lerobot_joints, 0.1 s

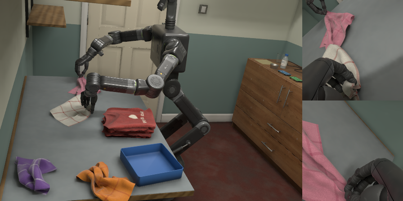R joints 72 36 -79 101 45 -66 50, 533 -83 43, 0 0 -100, 94 34 0, 0, tips 19 48 121, 24 58 125, 6 51 125, -13 50 122, -27 53 109. L joints 53 51 -37 64 97 -92 -84, 499 383 28, 0 0 -100, -7 100 0, 43, tips 15 -18 124, 21 -76 126, 4 -76 125, -12 -76 121, -27 -78 109. Torso joints 274. Base. Camera 636 1921 784, -26 -88 -40, -96 23 13
{"right_j1.pos": 72.1, "right_j2.pos": 35.6, "right_j3.pos": -79.2, "right_j4.pos": 101.3, "right_j5.pos": 45.4, "right_j6.pos": -65.6, "right_j7.pos": 50.0, "right_grip.pos": 0, "right_thumb_x.pos": 19.2, "right_thumb_y.pos": 47.9, "right_thumb_z.pos": 120.8, "right_index_x.pos": 24.1, "right_index_y.pos": 58.0, "right_index_z.pos": 124.5, "right_middle_x.pos": 5.8, "right_middle_y.pos": 51.0, "right_middle_z.pos": 124.9, "right_ring_x.pos": -12.6, "right_ring_y.pos": 50.5, "right_ring_z.pos": 121.9, "right_little_x.pos": -27.3, "right_little_y.pos": 52.7, "right_little_z.pos": 109.3, "left_j1.pos": 53.3, "left_j2.pos": 50.8, "left_j3.pos": -37.4, "left_j4.pos": 63.6, "left_j5.pos": 96.7, "left_j6.pos": -91.8, "left_j7.pos": -83.8, "left_grip.pos": 45, "left_thumb_x.pos": 15.2, "left_thumb_y.pos": -17.6, "left_thumb_z.pos": 124.3, "left_index_x.pos": 20.9, "left_index_y.pos": -75.8, "left_index_z.pos": 125.5, "left_middle_x.pos": 3.6, "left_middle_y.pos": -75.8, "left_middle_z.pos": 125.4, "left_ring_x.pos": -12.4, "left_ring_y.pos": -76.3, "left_ring_z.pos": 121.4, "left_little_x.pos": -27.3, "left_little_y.pos": -77.8, "left_little_z.pos": 109.3, "t1.pos": 273.8, "forward.pos": 0.0, "left.pos": 0.0, "turn_left.pos": 0.0}

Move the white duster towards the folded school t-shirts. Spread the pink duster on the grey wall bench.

{"right_j1.pos": 72.1, "right_j2.pos": 35.6, "right_j3.pos": -79.2, "right_j4.pos": 101.3, "right_j5.pos": 45.5, "right_j6.pos": -65.5, "right_j7.pos": 50.0, "right_grip.pos": 0, "right_thumb_x.pos": 20.3, "right_thumb_y.pos": 74.9, "right_thumb_z.pos": 103.9, "right_index_x.pos": 20.3, "right_index_y.pos": 40.0, "right_index_z.pos": 116.3, "right_middle_x.pos": 5.2, "right_middle_y.pos": 40.6, "right_middle_z.pos": 119.5, "right_ring_x.pos": -12.6, "right_ring_y.pos": 50.8, "right_ring_z.pos": 121.9, "right_little_x.pos": -27.2, "right_little_y.pos": 52.6, "right_little_z.pos": 109.3, "left_j1.pos": 53.4, "left_j2.pos": 50.8, "left_j3.pos": -37.4, "left_j4.pos": 63.5, "left_j5.pos": 96.7, "left_j6.pos": -91.9, "left_j7.pos": -83.9, "left_grip.pos": 44, "left_thumb_x.pos": 15.2, "left_thumb_y.pos": -17.3, "left_thumb_z.pos": 124.3, "left_index_x.pos": 20.9, "left_index_y.pos": -75.8, "left_index_z.pos": 125.5, "left_middle_x.pos": 3.6, "left_middle_y.pos": -75.7, "left_middle_z.pos": 125.4, "left_ring_x.pos": -12.4, "left_ring_y.pos": -76.2, "left_ring_z.pos": 121.4, "left_little_x.pos": -27.2, "left_little_y.pos": -77.9, "left_little_z.pos": 109.3, "t1.pos": 273.8, "forward.pos": 0.0, "left.pos": 0.0, "turn_left.pos": 0.0}
